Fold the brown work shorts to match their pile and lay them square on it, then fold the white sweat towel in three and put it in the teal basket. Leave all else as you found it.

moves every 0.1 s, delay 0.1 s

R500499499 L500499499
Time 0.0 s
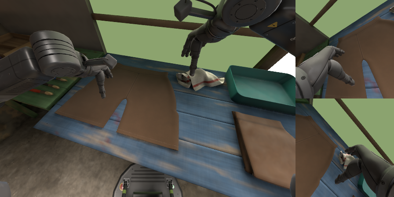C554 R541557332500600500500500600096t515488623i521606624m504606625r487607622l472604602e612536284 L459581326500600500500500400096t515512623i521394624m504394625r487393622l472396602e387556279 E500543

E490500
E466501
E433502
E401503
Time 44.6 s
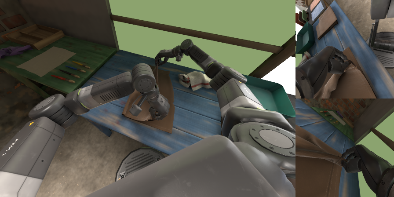C556 R529622407471595512413469538000t520548620i526562626m503560625r488555622l472556609e589579321 L516614299476597510408475530000t521451620i523439627m504445624r487449622l473446609e434576287 E478552

R507506496504499508500 L517518493502501506500e522490507
R506506497503498508500 L513517494502501506500
R505506497503498507500 L510514495502501505500
R504507497503499506500 L508513496502501505500
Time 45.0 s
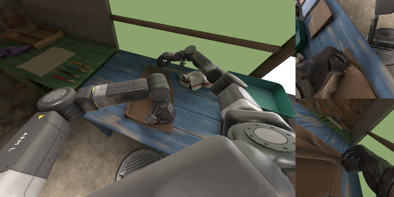C556 R531625406462591516416459535000t520548620i526562626m503560625r488555622l472556609e590582319 L522621298469594513411466531000t521451620i523439627m504445624r487449622l473446609e440574289 E478552

R504506497504500506500r500499500 L507512496502501505500
R503505497503499506500 L507510496502500504500
R503505498503499505500 L506509496502500504500
R502504498502499504500 L504508497502501503500
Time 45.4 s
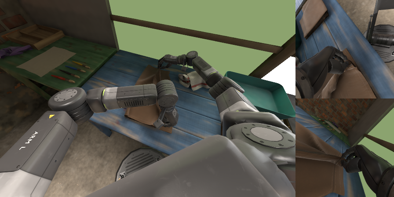C556 R533628406453586520420449531000t520548620i526562626m503560625r488554622l472556609e589587317 L525627297462591515414459530000t521451620i523439627m504445624r487449622l473446609e447574290 E478552

R502504498502499504500 L503508498502501503500e511507498
R502504498502499504500 L502507498501500503500e511511497
R501503498502499504500 L502506498501500503500e510511497
R500502498 L501503498
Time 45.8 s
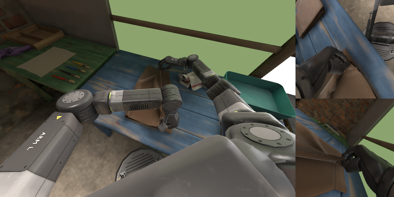C556 R533630406449583521422445529000t520548620i526562626m503560625r488554622l472556609e588589317 L526630296458589517416455530000t521451620i523439627m504445624r487449622l473446609e450577289 E478552

hold
R500498498
hold
hold
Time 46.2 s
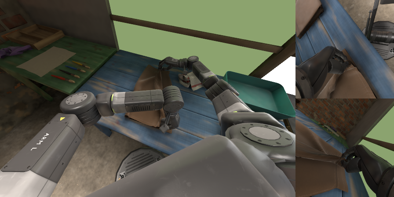C556 R534631406447582522423443528000t520548620i526562626m503560625r488554622l472556609e587590317 L526631296457589518417454530000t521451620i523439627m504445624r487449622l473446609e451578288 E478552

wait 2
Rt499521489i494479492m501490496 Lt499476486i497525489m500509496
Rt498514494i494483494m501493497 Lt497489495i497517494m500504498r500497500l500498500
Rt498512495i495484495r500501500 Lt496509503i501506498m500497501r500492500l500494500
R500497498t498502499i497489496m501496498r500503500l500503500 Lt497516504i503502499m500495501r500492500l500494500
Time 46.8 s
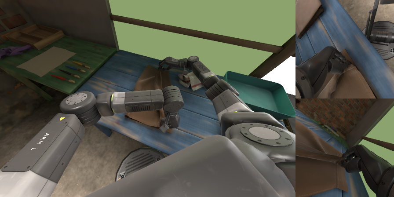C556 R534631406447582522423443528000t519548621i523564626m503559625r488554622l472556609e588590317 L526631296457589518417454530000t519451620i518438627m504445624r487447622l473445609e451578288 E478552

Rt497490503i498494499m501499500r500505500l500505500 L500498498t495517505i502502499m500495501l500494500
Rt497486504i498496499m501501500r500505500l500505500 Lt498512502
Rt497488503 L500499499t499503501i501500500r500499500
Rt498492501r500502500 Lt500499500
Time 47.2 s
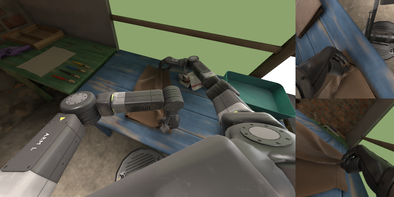C556 R534630405447582522423443528006t516539624i521560626m504559625r488558622l472561609e588590317 L526630296457589518417454530012t515468625i521440626m504440626r487440622l473438609e451578289 E478552

Rt499495500i500503500m500503500r500504500l500504500 L500499499t501500500i499497500m500498500r500497500l500497500
R500498499t500498500r500503500
hold
Li500499500
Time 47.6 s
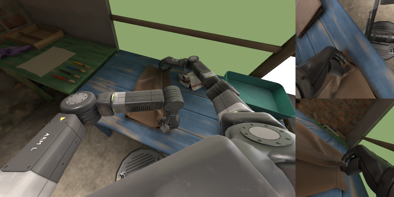C556 R534630406447582521423443528016t515530625i521561626m504562625r488562622l472565609e588590317 L527630296457589518417454530014t515468625i521438625m504438626r487438622l473436609e451578289 E478552

Rt500498500i500503500m500503500r500503500l500503500 Lt500503500i500497500m500497500r500497500l500497500
hold
R500497498 L500498499
hold
R500498498
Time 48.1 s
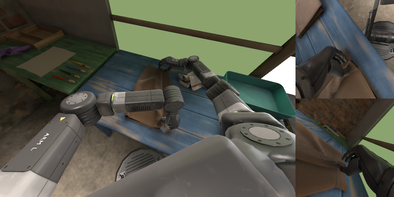C556 R534630405447582522423443528022t514529625i521565626m504565625r488566622l472568609e588590317 L527630296457589518417454530021t515471625i521435626m504435626r487435622l473432609e452578289 E478552

hold
Rt501497500i500503500m500503500r500503500l500503500 Lt500503500i500497500m500497500r500497500l500497500
L500499498
Rm500502500l500502500
hold
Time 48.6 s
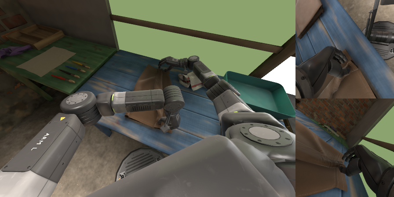C556 R534630405447582522423443528026t515526625i521567626m504568625r488568622l472570609e588590317 L527630296457589518417454530025t515473625i521433626m504433626r487432622l473430609e452578289 E478552

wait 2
R500498499t500497500i500503500m500503500r500503500l500503500 Lt500503500i500497500m500497500r500497500l500497500
R500497498
R500497498m500502500r500502500 L500499499
hold
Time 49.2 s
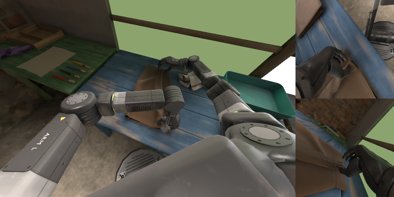C556 R534630405447582522423443528032t515523625i521570626m504571625r488571622l472573609e588590317 L527630296457589518417454530032t515476625i521429626m504430626r487429622l473427609e452578289 E478552

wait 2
Rt500497500i500503500m500503500r500503500l500503500 Lt500503500i500498500m500497500r500497500l500497500
hold
R500498499m500502500 L500498498
hold
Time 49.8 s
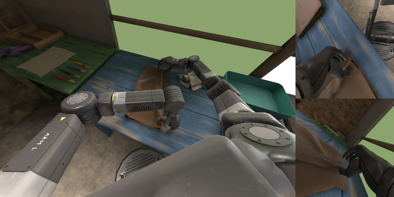C556 R534630405447582522423443528038t515521625i521573626m504574625r487574622l472576609e588590316 L527630296457589518417454530037t515479625i521427626m504427626r487426622l473424609e452578289 E478552

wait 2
Rt500497500i500503500m500503500r500503500l500503500 Lt500503500i500497500m500497500r500498500l500497500
R500498498
Ri500502500m500502500r500502500 L500499499
hold
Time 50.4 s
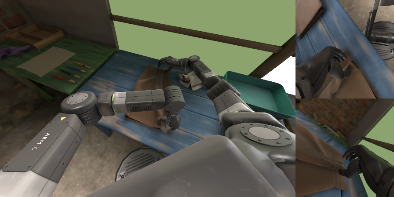C556 R535630405447582521423443528043t515518625i521576626m504576625r487577622l472579609e588589316 L527630296457589518417454530042t515482625i521424626m504424626r487424622l473421609e452578289 E478552

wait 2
Rt500497500i500503500m500503500r500503500l500502500 Lt500503500i500497500m500497500r500497500l500497500
R500497498
Ri500502500
hold
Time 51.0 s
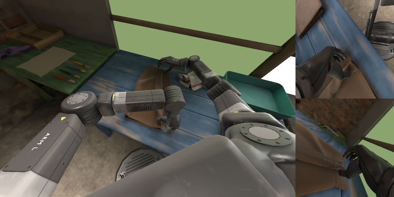C556 R535629405447582522423443528049t515515625i521579626m504579625r487579622l472581609e589589316 L527630296457589518417454530048t514485625i521422626m504421626r487421622l473419609e452578289 E478552

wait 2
Rt500497500i500503500m500503500r500503500l500503500 L500498499t501503500i500497500m500498500r500497500l500497500
hold
Rm500502500r500502500
hold
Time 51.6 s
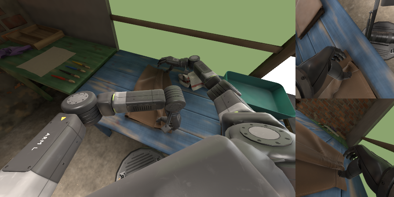C556 R535629405447582522423443528055t515512625i521582626m504582625r487582622l472584609e589589316 L527630296457589518417454530054t515488625i521419626m504419626r487418622l472415609e452578289 E478552

Rt500497500i500503500m500503500r500503500l501503500 L500499498t500503500i500497500m500497500r500497500l500498500
R500497498
Ll500498500
hold
hold
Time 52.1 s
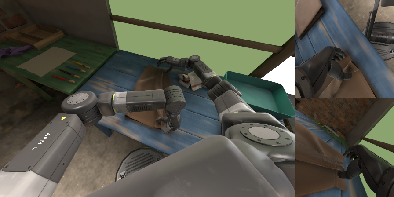C556 R535629405447582522423443528060t514510625i521584626m504585625r487585622l473587609e589589316 L528630296457589518417454530059t515490625i521416626m504416626r487416622l472413609e452578289 E478552

hold
R498498498499500496500 L498498500499500498500
R497497496498500493500 L497497502498500495500
R496496495498500491500 L495497503497500492500
R496497494497501490500 L495497503497500491500
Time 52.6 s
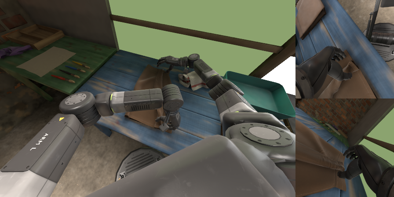C556 R534629404452585520420448529060t514509625i521584626m504585625r487585622l473587609e590588316 L527629296461591516415458531059t515490625i521416626m504416626r487416622l472413609e451578288 E478552

R495497495497501489500 L495497503496500491500
R495497495497500488500 L495497503496500490500
R494497495496500486500e502483507 L495498504495500489500
R494497495495500485500e501481508 L494498504495500488500e481506495
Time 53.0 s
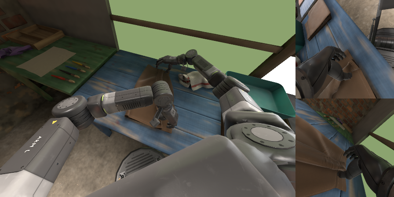C556 R533629402469594515412465532060t514509625i521584626m504585625r487585622l473587609e593583317 L526629298475596510410474533059t515490625i521416626m504416626r487416622l472413609e442583286 E478552

R494497495495501484500 L494498504495500487500e478501496
R494498496495501483500 L493498503495500486500e477499496
R494497497495501483500 L494499502494500486500e479501495
R494498498495500484500 L494499502494500487500e482507493
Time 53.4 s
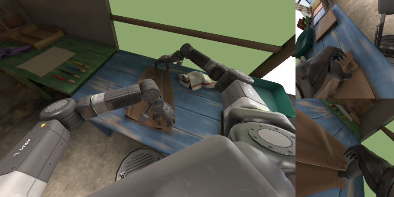C556 R532629401488599510407486534060t514509625i521584626m504585625r487585622l473587609e593577320 L524629299492600504407491535059t515490625i521416626m504416626r487416622l472413609e435583285 E478552

R496499499496500487500 L495500501495500489500e487511491
R497501500497500490500 L496502501497500491500
R497502499497500493500 L498503500498500493500
R497504499498500494500 L497505499498500494500
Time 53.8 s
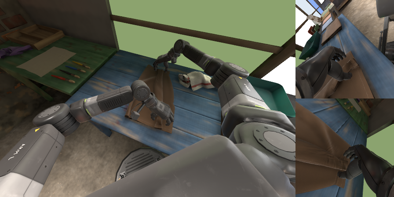C556 R531629401505600504406504535060t514509625i521584626m504585625r487585622l473587609e587573324 L524629300507600498407507535059t515490625i521416626m504416626r487416622l472413609e429587282 E478552

R498505499498500495500 L497506499498500495500
R498505500498500496500 L498506500498500496500
R498504500499500496500 L498505500498500496500
R498504499499500496500 L499505500499500497500
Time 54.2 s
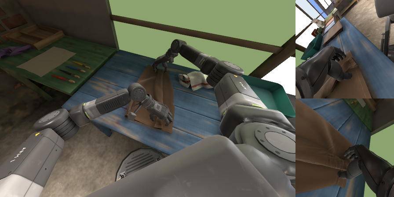C556 R531632401513599501407512535060t514509625i521584626m504585625r487585622l473587609e582572327 L523632300514599494407515535059t515490625i521416626m504416626r487416622l472413609e427592278 E478552

R499502499 L499503499499500498500
hold
hold
hold
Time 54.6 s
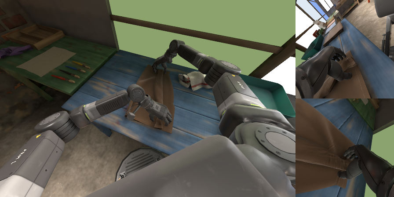C556 R531633401515599500407514535060t514509625i521584626m504585625r487585622l473587609e581572327 L523633300516599493408517534059t515490625i521416626m504416626r487416622l472413609e427593277 E478552

R501499498 L502499498
R504499497 L504499497
R506499496 L506499496
R507498495 L507499495
R508498495 L508499495
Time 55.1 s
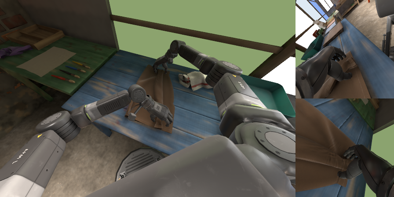C556 R532633401515599500407514535060t514509625i521584626m504585625r487585622l473587609e583573326 L525633299515599493408517534059t515490625i521416626m504416626r487416622l472413609e428593278 E478552

R509498495 L509499495
R509499495 L510499495
R511499494 L510499494
R511499494 L510500494
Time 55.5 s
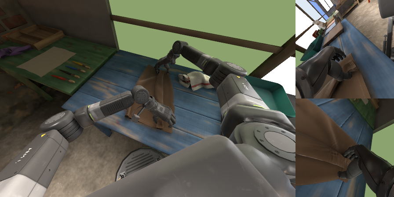C556 R536633399515599500407514535060t514509625i521584626m504585625r487585622l473587609e586573325 L528633298515599493408517534059t515490625i521416626m504416626r487416622l472413609e430594278 E478552

R511498494 L511499494
R510498494 L511499495
R509499494 L509499495
R509499495 L508499495
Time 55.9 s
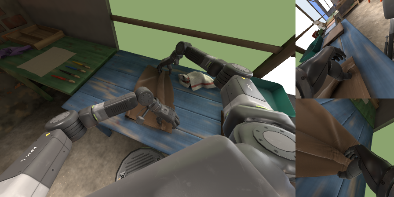C556 R540633397515599500407514535060t514509625i521584626m504585625r487585622l473587609e590572323 L533633296516599493408517534059t515490625i521416626m504416626r487416622l472413609e434594279 E478552

R507499496 L507499496
R506498496 L506499496
R505499497 L505499497
R503499498 L503499497
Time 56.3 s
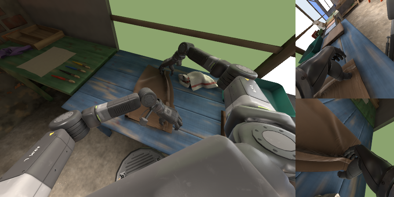C556 R544633396514599500407514535060t514509625i521584626m504585625r487585622l473587609e593572321 L536634295515599493408517534059t515490625i521416626m504416626r487416622l472413609e436595279 E478552

R501499498
hold
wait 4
R501498498i500499500m500499500r500499500 L502498499
R503497498i500501500m500499500r500498500l500499500 L503498498
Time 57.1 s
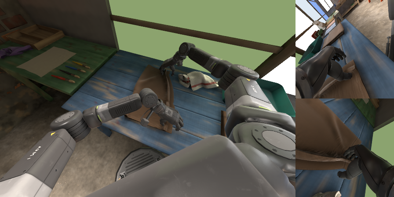C556 R544634396515599500407514535060t514509625i521584626m504585625r487585622l473587609e594572321 L537634294516599493408517534059t515490625i521416626m504416626r487416622l472413609e437595279 E478552

R504497497t501505500i500498500r500494500l500495500 L505498497
R505497497t501501500m500498500r500499500l500499500 L505498496
R505497496t501503500r500496500l500496500 L506497496
R505496496t500509499i500495499m500496499r500496500l500496500 L506497496
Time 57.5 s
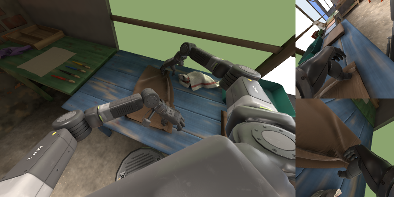C556 R546633395515599500407514535056t515512625i521583626m504583626r487582622l473584609e596572320 L539633294515599493408517534059t515490625i521416626m504416626r487416622l472413609e438594280 E478552

R506497496t500502500i500499500m500499500r500498500l500498500 L507498496
R507497496t500506499i500496500m500497500r500496500l500497500 L508498495
R509497495t500496500i500501500m500499500r500502500l500503500 L510498494
R509497495t500498500i500499500m500498500r500501500l500502500 L510498494e508497503
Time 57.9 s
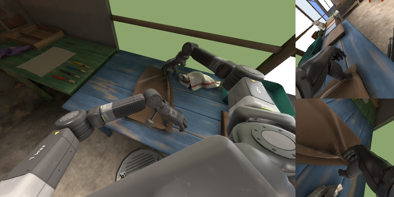C556 R549632394515599500407514535049t515517624i521580625m504581625r487578622l473580609e597572319 L541633292516599493408517534059t515490625i521416626m504416626r487416622l472413609e440594280 E478552

R510498494 L511499494
R511498494t500501500i500498500m500498500r500499500l500498500 L512499494
R510497494t500505500i500498500m500499500r500495500l500494500 L512499494
R509497495t500501500i500499500m500499500r500499500l500499500 L510498494
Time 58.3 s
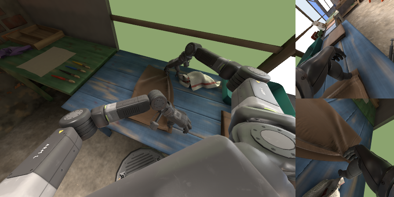C556 R553632392515599500407514535049t515515624i521579625m504579625r487579622l473582609e601571317 L546632290515599493408517534059t515490625i521416626m504416626r487416622l472413609e444594281 E478552

R506496496 L509496495
R504493497 L507494496
R503489498 L506491496
R503486498 L505488496
